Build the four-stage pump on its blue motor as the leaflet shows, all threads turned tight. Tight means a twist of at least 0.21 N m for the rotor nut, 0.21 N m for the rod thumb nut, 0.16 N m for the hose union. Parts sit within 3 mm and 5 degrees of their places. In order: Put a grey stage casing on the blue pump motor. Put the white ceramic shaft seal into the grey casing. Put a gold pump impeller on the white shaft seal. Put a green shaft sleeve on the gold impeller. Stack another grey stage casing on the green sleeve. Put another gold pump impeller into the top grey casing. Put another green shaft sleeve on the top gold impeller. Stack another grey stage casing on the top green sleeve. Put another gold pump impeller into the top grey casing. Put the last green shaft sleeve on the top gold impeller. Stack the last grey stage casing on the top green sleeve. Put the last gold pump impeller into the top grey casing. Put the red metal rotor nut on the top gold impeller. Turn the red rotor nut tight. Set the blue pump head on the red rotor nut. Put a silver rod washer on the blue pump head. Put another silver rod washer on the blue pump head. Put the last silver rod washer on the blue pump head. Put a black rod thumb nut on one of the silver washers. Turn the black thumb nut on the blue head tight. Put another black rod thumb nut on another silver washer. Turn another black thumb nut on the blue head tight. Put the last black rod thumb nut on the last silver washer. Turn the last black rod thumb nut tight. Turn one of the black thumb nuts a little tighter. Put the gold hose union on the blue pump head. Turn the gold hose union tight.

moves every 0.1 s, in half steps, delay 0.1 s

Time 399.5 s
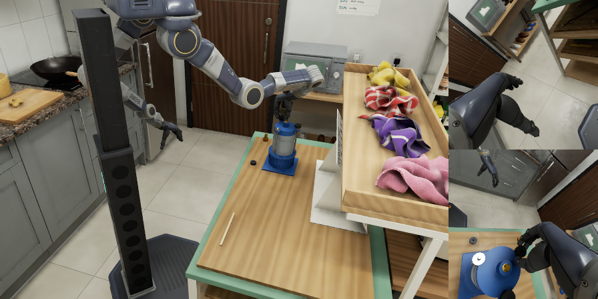C532 R564656568500600500441500580022t515527625i524565626m506563626r490540566l479539559e519605507 L437715607500600500428500431096t515512623i521394624m504394625r487393622l472396602e376610551

R498498496500566500500t501514497i499494498m500496498r500501498l500501498
R498498496500594500500t503521494i498493497m500494496r500500497l500500497
R498498496500606500500i498492497m500493497r500500497l501500497
R498498499500608500500t504519494i498490497m499491496r500500497l501500498
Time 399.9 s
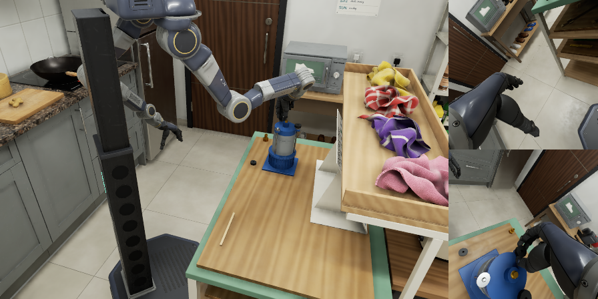C532 R564656567500600500490500599019t513530624i524565626m507564625r490540564l479539557e509616502 L437715606500600500428500431096t515512623i521394624m504394625r487393622l472396602e376610551

R497498500500606500500t504517495i498489497m499490496r500500497l501501498
R497498500500604497500r500500497l500500498
R499498502500604497500r500500497l500500498e436516518
R499498502500606500500e438506548
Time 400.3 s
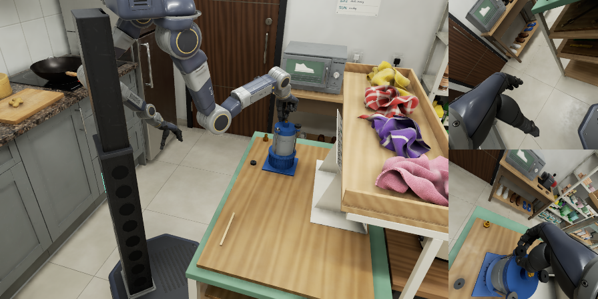C532 R564656567500600500571500570019t514530624i524564626m506563625r490540560l479539554e489626500 L437715606500600500428500431096t515512623i521394624m504394625r487393622l472396602e376610551

R497498500500608500500t504518494m500492497r500501497l500501498e455496556
R497498500498606499500
R500498500498604499500
R500498500498606499500r499501499l500501499
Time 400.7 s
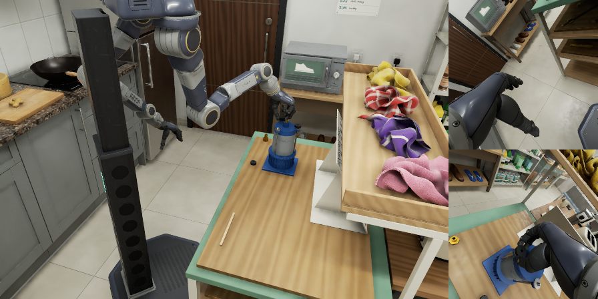C532 R564657567500600501600500498019t514529624i524564626m506563625r491541557l479540552e484623512 L437715607500600500428500431096t515512623i521394624m504394625r487393622l472396602e376611551

R498498499498598499500
R498498499497578500500
R500496500499536502500t502510498i499495499m500496499
R498496499500486500500t500501500i500500501m500499500r501500500
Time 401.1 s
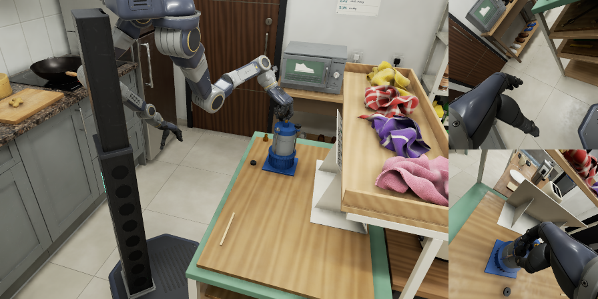C532 R564657567500600500584500446019t514529624i523564626m506563625r490542557l478541552e488616524 L437715607500600500428500431096t515512623i521394624m504394625r487393622l472396602e376611551

R498498499500442500500t501499500i500502500m500501500
R498500499499410502500t500498500i500503500m500503500
R498500499499396502500t500497499i500504499m500504499
R498498499500394500500t500497500
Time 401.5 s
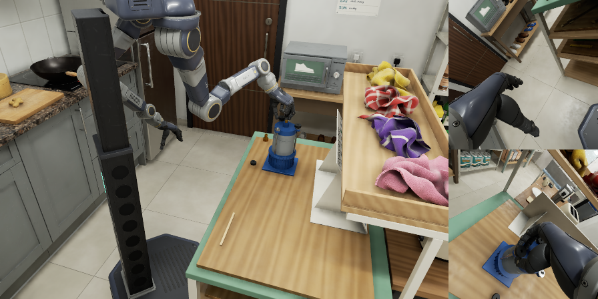C532 R564657567499600500600501503025t515526625i523567626m506566625r491541557l478541552e484623512 L437715606500600500428500431096t515512623i521394624m504394625r487393622l472396602e376610551

R498498499501396498500t500498500m500502500
R498498499501394498500r499500503l500498504e530508447
R498500499500394500500t500501500m500501500r499499504l500499503e557498449
R498502496499396502500i500499500m500501500l501498504
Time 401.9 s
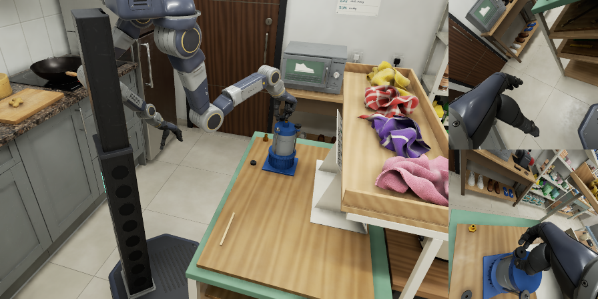C532 R564656568501600499568500573029t514524625i524569626m506568625r490541559l478540554e489625500 L437715607500600500428500431096t515512623i521394624m504394625r487393622l472396602e376610551

R498502496500394503500r500499505l501499504
R498500499502392501500l500499504
R498498499502392501500r500500504l500500503
R498498499499392502500
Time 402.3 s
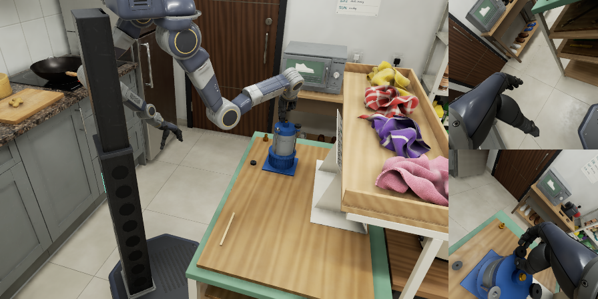C532 R564657568500600500494500600028t515525624i524568626m506568625r490540564l478539559e505618502 L437715607500600500428500431096t515512623i521394624m504394625r487393622l472396602e376610551

R498498496500400500500t500506500i500494500m500495500
R498496496502418501500r500500501
R498496496502452501500i500494500m500495500
R497498497500504500500t500502499i500497499m500499500
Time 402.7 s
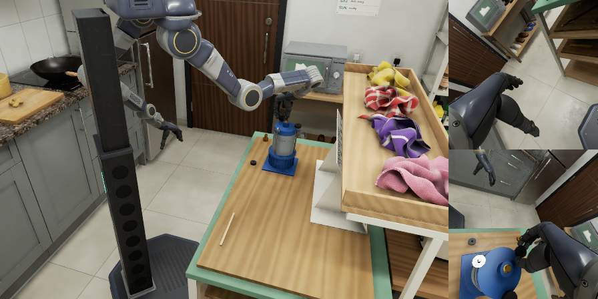C532 R564656567500600500440500580022t515528625i524565626m506565626r490540566l479539559e519605507 L437715607500600500428500431096t515512623i521394624m504394625r487393622l472396602e376610551

R497498497498552499500t501509497i499494498m500497498r500500499l500500499
R497500497500584500500t501516495i499492497m500494497r500500497l501500497
R498498499500602500500t503519494i498491497m500493497
R498498499500608500500t504517495i498491497r500500497
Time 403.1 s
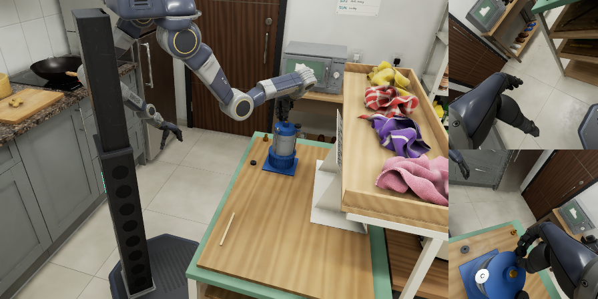C532 R564657567500600499491501600019t513530624i524564625m506564625r490540564l479539557e506618502 L437715606500600500428500431096t515512623i521394624m504394625r487393622l472396602e376610551

R498498499501608498500i498490497r500500497l501501497
R498498499501606498500
R497498500500604500500r500500497e438520509
R499496502500604500500r500500497l500500498e440510536
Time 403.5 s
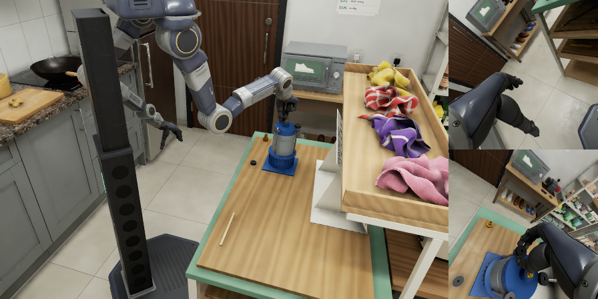C532 R564657567499600500566500575019t514530624i524564626m506564625r490540560l479540554e490625500 L437715607500600500428500431096t515512623i521394624m504394625r487393622l472396602e376610551

R500498500500606500500e450498552
R498498499498606499500
R497498500498606499500t504517495r500501498l500501499
R500498500498606499500
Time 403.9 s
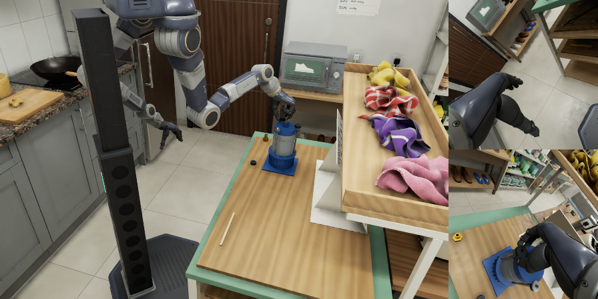C532 R564657567500600500600500506019t514530624i524564625m506564625r490540558l479540552e484624510 L437715607500600500428500431096t515512623i521394624m504394625r487393622l472396602e376610551

R500498500500602500500
R498498499500586500500r499501499l500501499
R498496499500558500500t503512497i499493498m500496498
R498496499499506502500t501504499i500498499m500499499r501500500
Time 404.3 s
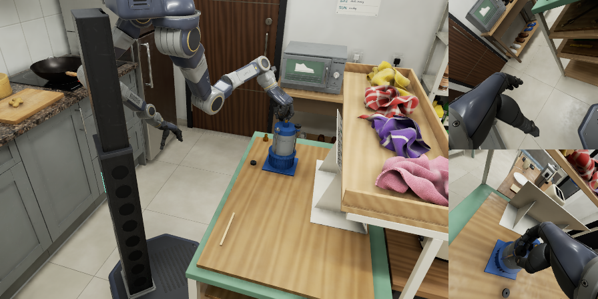C532 R564657567501600500584500446019t514529624i524564625m506563625r490541557l478541551e488616523 L437715607500600500428500431096t515512623i521394624m504394625r487393622l472396602e376610551

R500498497499458502500t500499500i500501500m500501500r501499501l500499501
R500498497500422500500t500498500i500502500m500502500
R498498499500400500500t500497500i500503500m500503500
R497500497500396500500
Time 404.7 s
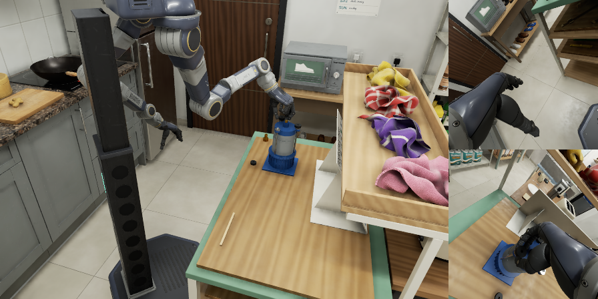C532 R564657567500600500599500485024t514527624i524566626m506566625r491540557l478541552e485620516 L437715607500600500428500431096t515512623i521394624m504394625r487393622l472396602e376610551

R500500497500396500500
R501500498500394500500m500501500r500500502l500500502e520512450
R500498500502394501500r499500504l501498503e547504448
R497500497502394501500t501500500m500501501r499499504l501499505e561494457
